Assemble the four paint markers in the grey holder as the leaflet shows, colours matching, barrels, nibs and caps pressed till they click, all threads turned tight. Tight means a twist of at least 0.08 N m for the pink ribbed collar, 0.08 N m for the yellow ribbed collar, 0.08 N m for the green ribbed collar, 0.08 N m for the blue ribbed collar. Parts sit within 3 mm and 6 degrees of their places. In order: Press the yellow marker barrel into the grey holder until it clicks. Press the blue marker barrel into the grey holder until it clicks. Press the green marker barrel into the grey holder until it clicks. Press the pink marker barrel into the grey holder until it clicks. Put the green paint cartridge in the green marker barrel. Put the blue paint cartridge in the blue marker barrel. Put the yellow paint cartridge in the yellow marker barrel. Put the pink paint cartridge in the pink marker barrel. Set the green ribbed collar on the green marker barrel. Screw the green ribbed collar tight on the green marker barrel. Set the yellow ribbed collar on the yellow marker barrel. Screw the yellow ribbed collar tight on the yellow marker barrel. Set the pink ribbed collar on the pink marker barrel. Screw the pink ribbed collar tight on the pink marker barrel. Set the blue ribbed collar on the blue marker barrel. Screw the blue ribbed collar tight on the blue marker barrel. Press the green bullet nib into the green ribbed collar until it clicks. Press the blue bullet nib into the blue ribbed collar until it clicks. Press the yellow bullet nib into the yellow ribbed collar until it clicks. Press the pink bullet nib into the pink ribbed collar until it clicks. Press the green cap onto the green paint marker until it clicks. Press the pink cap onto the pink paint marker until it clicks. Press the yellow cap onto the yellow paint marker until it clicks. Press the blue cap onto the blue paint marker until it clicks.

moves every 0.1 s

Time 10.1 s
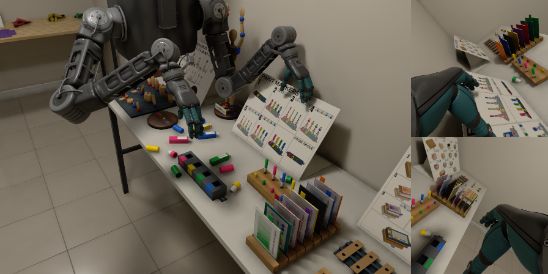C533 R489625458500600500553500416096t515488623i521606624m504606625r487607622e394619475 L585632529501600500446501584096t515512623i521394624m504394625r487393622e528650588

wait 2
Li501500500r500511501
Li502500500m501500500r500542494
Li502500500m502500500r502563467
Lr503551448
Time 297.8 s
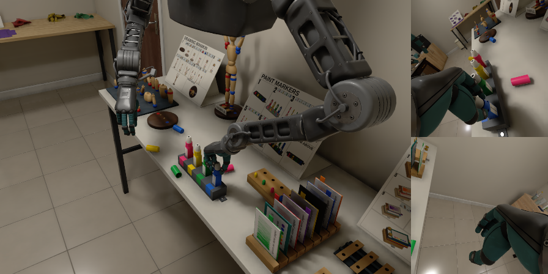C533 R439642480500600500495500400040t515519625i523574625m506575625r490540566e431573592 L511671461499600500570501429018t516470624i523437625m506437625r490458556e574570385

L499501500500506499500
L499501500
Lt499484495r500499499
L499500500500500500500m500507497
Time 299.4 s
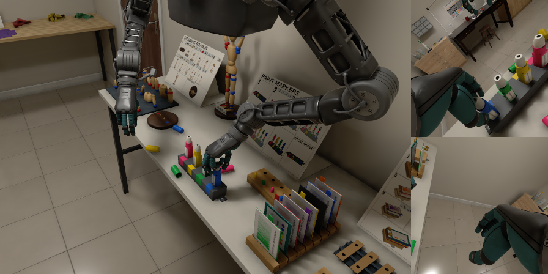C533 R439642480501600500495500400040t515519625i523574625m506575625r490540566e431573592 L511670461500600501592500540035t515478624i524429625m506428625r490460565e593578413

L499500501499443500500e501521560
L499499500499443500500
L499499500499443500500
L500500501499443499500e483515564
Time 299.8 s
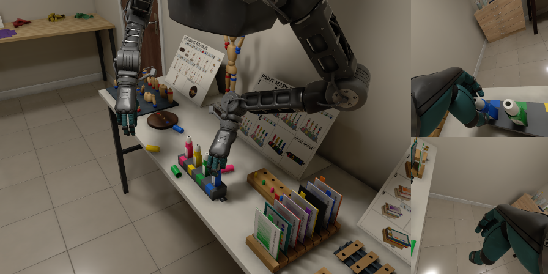C533 R439642480501600500495500400040t515519625i523574625m506575625r490540566e431573592 L510670461499600501530499596035t515478624i524429625m506428625r490460566e593585439

L499500501499443499500
L499500500499443500500
L500500501500444500500e470506554
L499500501500449499500
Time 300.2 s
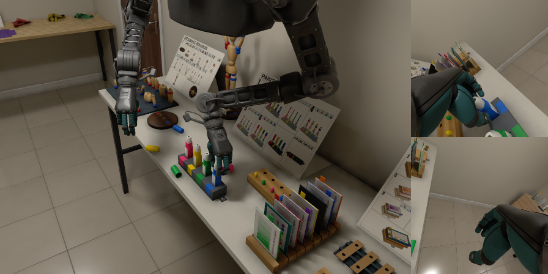C533 R439642480500600500495500400040t515519625i523574625m506575625r490540566e431573592 L510670460499600500449499586035t515478624i524429625m506428625r490460566e583589464

L499500500500455499500
L500499500500465499500
L500500500500475499500
L500500500500486500500e491500507
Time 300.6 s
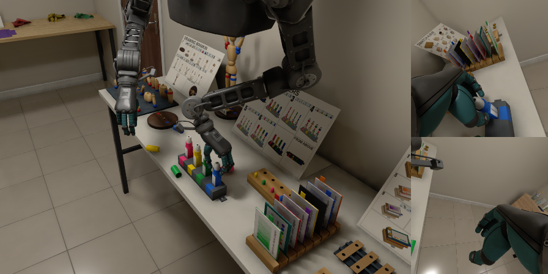C533 R439642480500600500495500400040t515519625i523574625m506575625r490540566e431573592 L510670460499600500415499552035t515478624i524429625m506428625r490460566e573589478

hold
hold
hold
L499502501500507500500t500497500i500504500m500504500
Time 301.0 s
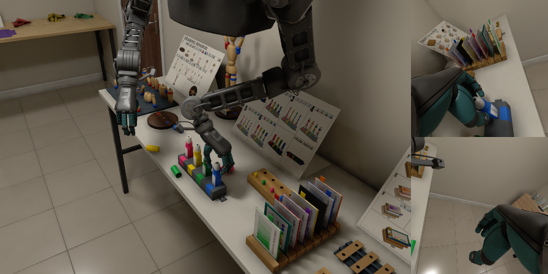C533 R439642480500600500495500400040t515519625i523574625m506575625r490540566e431573592 L510670460499600500415499552034t515478624i524429625m506429625r490460566e572589478

L499503501500513500500t500495500i500505500m500505500
L500502500500510500500i500505500m500505500
Lt499496500i500505500m500505500
Lt499496500i500505500m500505500
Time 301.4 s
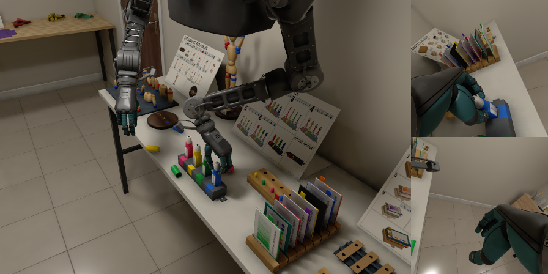C533 R439642480500600500495500400040t515519625i523574625m506575625r490540566e431573592 L510671460499600500421500562023t515473624i524435626m506435626r490460566e574589475

L500500500500501500500i500506500m500505500
L500500501500508500500t500501500i500501500m500501500
L499500501500517500500t501493498i499504498m500503498r500500499
L499500500500527500500t501485495i498507497m500507496r500500497
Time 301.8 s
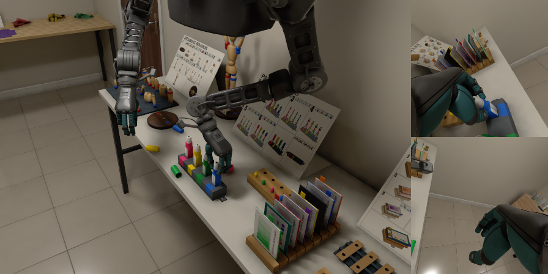C533 R439642480500600500495500400040t515519625i523574625m506575625r490540566e431573592 L510671461500600500434500575020t515471624i524436625m506437625r490460565e576589473

L499500500500535500500t502480494i498511497m500509496e521501469
L500500500500543501500t501482495r500500497
L500500500500549501500i499511497m500509497r500500497
L500500500500552500500
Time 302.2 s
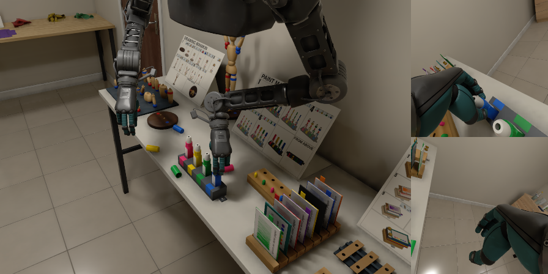C533 R439642480501600500495500400040t515519625i523574625m506575625r490540566e431573592 L510671461499600500496500600017t515470624i524437626m506437625r490460561e586589457

L500500500500552500500r500500497e520492443
L500501500501551500500
L500501499501550500500r500499497
L500500500501545500500
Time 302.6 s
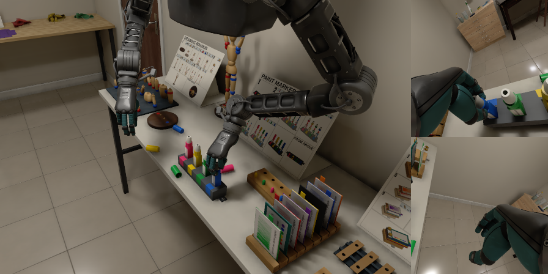C533 R439642480500600500495500400040t515519625i523574625m506575625r490540566e431573592 L511671461500600500560500580017t515470624i524438626m506437625r490459559e593584432

L500500500500538501500e502488456
L500501500500529501500r500499498
L500500500501521500500
L500500500501518500500
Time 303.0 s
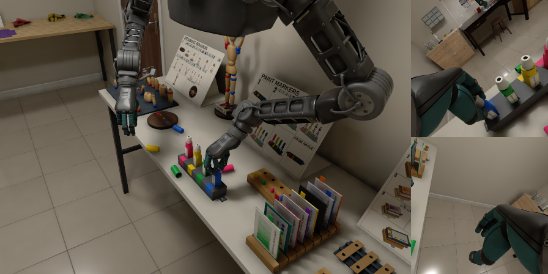C533 R439642480500600500495500400040t515519625i523574625m506575625r490540566e431573592 L511671461500600500591500541017t515470624i524438626m506437625r490458556e593580418

L500501500500518500500
L500500500500518500500
L500500499501518500500
L500500499501518500500
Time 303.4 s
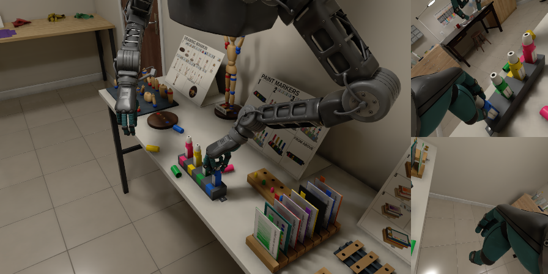C533 R439642480500600500495500400040t515519625i523574625m506575625r490540566e431573592 L511671461500600500599500514017t515470624i524438626m506437625r490458556e592577410

L500500499500518500500
L500500500500518500500
L500500500500518500500
L500500500500518500500
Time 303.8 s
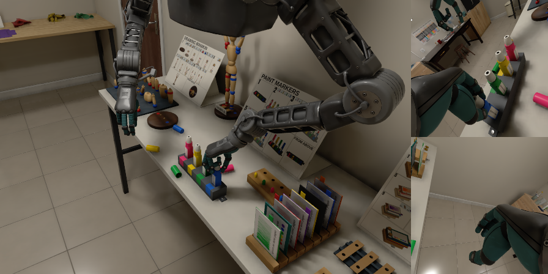C533 R439642480500600500495500400040t515519625i523574625m506575625r490540566e431573592 L511671461500600500599500487017t515470624i524438626m506437625r490458556e590575403

L500500500500518500500
L500500499501518500500e487495480
L500500499501518500500
L499500499500519500500
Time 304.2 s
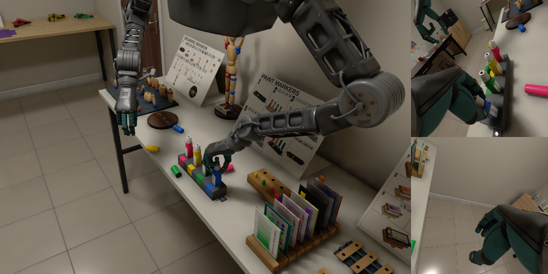C533 R439642480500600500495500400040t515519625i523574625m506575625r490540566e431573592 L511671461499600500592501460017t517470624i524438626m506438625r490458556e585573395

L500500501500519500500
L500500501500518500500t498482494m500507497r499499500
L500500500500517500500
L500500500501513499500
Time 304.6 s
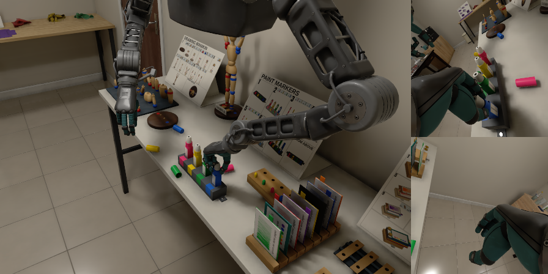C533 R439642480500600500495500400040t515519625i523574625m506575625r490540566e431573592 L511671461499600500578501438017t518470624i524437626m506439625r489457556e577571388

L500500500501509499500
L500500500500507500500t496482494m500506497
L500500501500506500500
L500500501500506500500
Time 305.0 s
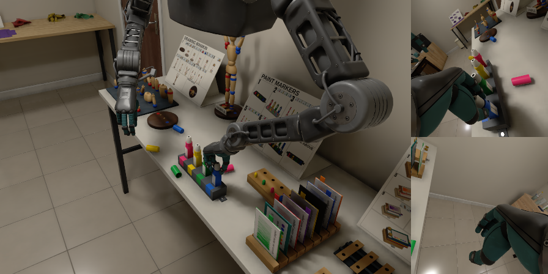C533 R439642480500600500495500400040t515519625i523574625m506575625r490540566e431573592 L511671461499600500572501430017t518470624i524437626m506439625r489457556e572571384

L500500500500506500500
L500500500500498500500
Lt495482494i498510497
hold
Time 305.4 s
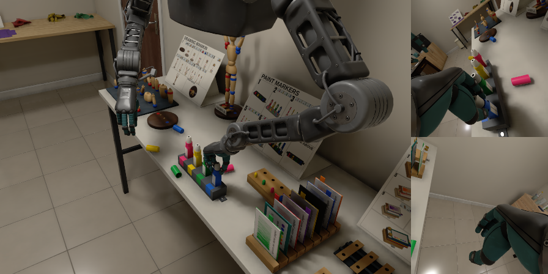C533 R439642480500600500495500400040t515519625i523574625m506575625r490540566e431573592 L511671461500600500572501431017t517470624i524437626m506438625r489457556e572571384

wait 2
Lt497491498i499505499m500503499
L500500500500501500500t501500500i501500500m500501500
Lt500502500i500498500m500498500
L500499500t500504500i500496500m500496500
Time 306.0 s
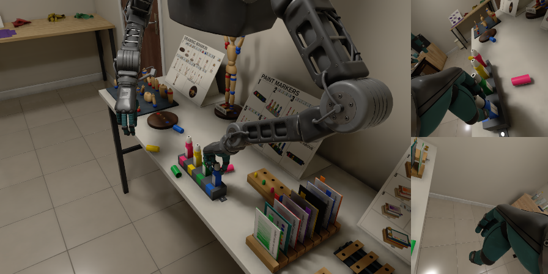C533 R439642480500600500495500400040t515519625i523574625m506575625r490540566e431573592 L511671461499600500572501430020t518472624i525436626m506437625r489457556e572570384

L500494500t498507500i500491500m500491500r500501502
L500487500500499500500t498507500i499492500m500491500r501502506
L500479500t498504500i499496499m500495500r501503507
L501474500500499500500t499501500r500502506
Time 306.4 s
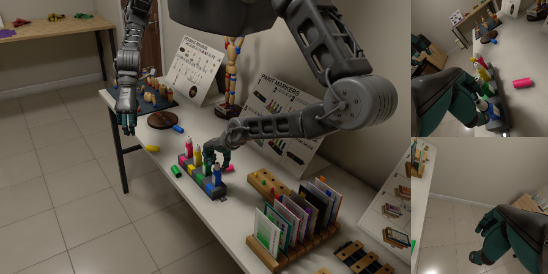C533 R439642480500600500495500400040t515519625i523574625m506575625r490540566e431573592 L511665461500600501572501431036t516479624i524428626m506428625r490459561e573568383

L505473500500495500500r500501504
L513476501499491499500r500500503
L524484502499487498500
L532492503499483498500
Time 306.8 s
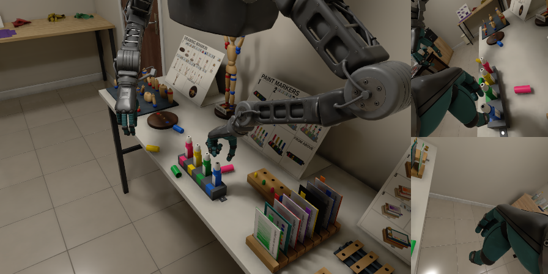C533 R439642480501600500495500400040t515519625i523574625m506575625r490540566e431573592 L517655461501600500581499441035t515479624i523428625m506428625r490460565e583561384

L541503504499479498500
L547512504498476498500e527490518
L549520504498476498500e520496517
L546525503499477498500e515502517
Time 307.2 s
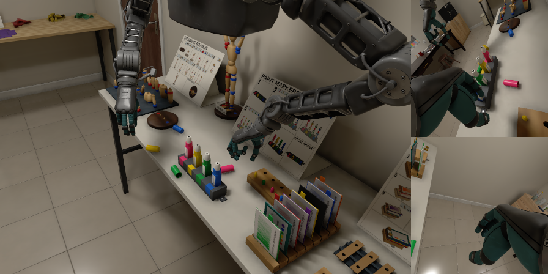C533 R439642480501600500495500400040t515519625i523574625m506575625r490540566e431573592 L536660462505600499596495471035t515479624i523428625m506428625r490460566e595557392

L540527503500479498500e509508517
L533528503500482499500e505513516
L523528502500486499500
L515526502500489499500
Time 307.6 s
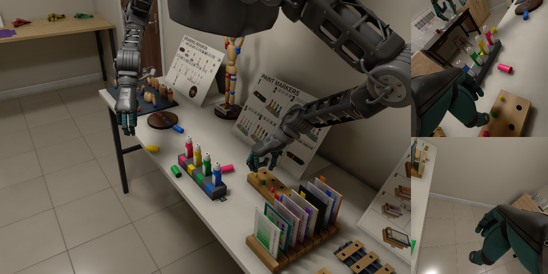C533 R439642480501600500495500400040t515519625i523574625m506575625r490540566e431573592 L551672464508600501600492498035t515479624i523428625m506428625r490460566e598562399

L507520501500494499500
L502515500500498499500
L500508499
hold
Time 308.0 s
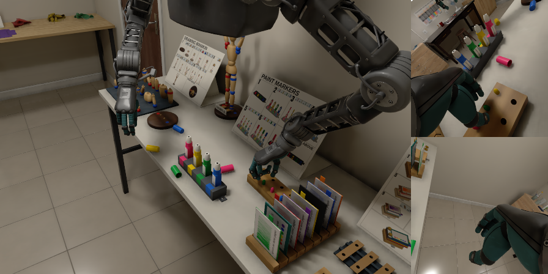C533 R439642480500600500495500400040t515519625i523574625m506575625r490540566e431573592 L553679464509600501600491504035t515479624i523428625m506428625r490460566e597566402

hold
L500503500t500495500i500504500m500505500
L500508499
L500511499t500495500m500505500
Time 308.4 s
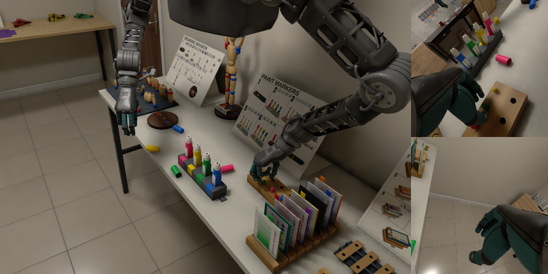C533 R439642480500600500495500400040t515519625i523574625m506575625r490540566e431573592 L553681463509600501600491504027t515474624i523431625m506433625r490460566e597567402

L500511500t500496500i500504500m500505500
L500510500t499496500m500505500
L500509500t499496500i500504500m500505500
L500505499t500496500i500504500m500505500
